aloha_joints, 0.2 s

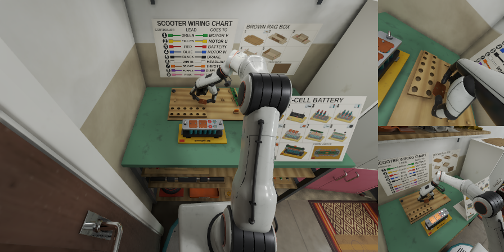R joints 9 37 72 17 81 -118, 724 31 56, 0 1 -100, 34 94 1, 26, tips 24 34 156, 24 97 157, 9 64 89, -15 61 80, -31 59 72. Torso joints 371. Base. Camera 21 152 635, 66 -3 -75, -5 -100 0
[0.164, 0.653, 1.263, 0.304, 1.411, -2.054, 0.19, 0.024, 0.034, 0.156, 0.024, 0.097, 0.157, 0.009, 0.064, 0.089, -0.015, 0.061, 0.080, -0.031, 0.059, 0.072, 0.371, 0.000, 0.000, 0.000]

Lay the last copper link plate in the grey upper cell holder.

[0.170, 0.458, 1.531, 0.400, 1.185, -1.865, 0.08, 0.025, 0.052, 0.149, 0.027, 0.080, 0.149, 0.009, 0.064, 0.088, -0.014, 0.061, 0.080, -0.031, 0.059, 0.072, 0.371, 0.000, 0.000, 0.000]
